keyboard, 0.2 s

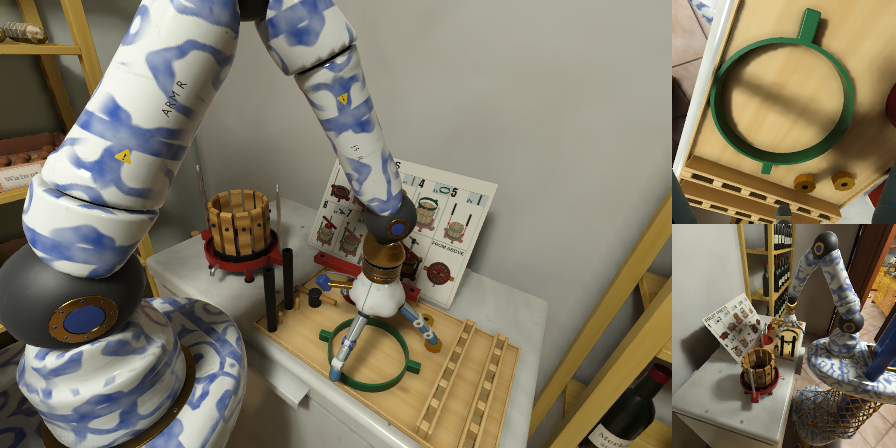R 87 459 391, -1 100 1, 59 0 81, 142, tips 0 -109 127, 96 55 129, -95 55 129. Base. Camera 514, 3 50 87, 100 -5 0

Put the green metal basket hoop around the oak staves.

> f11 s1 thumb 0 9 7 index -9 -5 6 middle 8 -4 5
